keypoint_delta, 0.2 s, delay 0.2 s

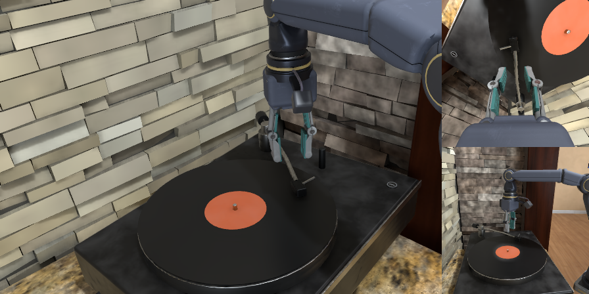R 78 334 588, 0 100 0, -100 0 -8, 36. Camera 535, -5 47 88, 99 11 0

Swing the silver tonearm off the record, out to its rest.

R499506501496500501507501501
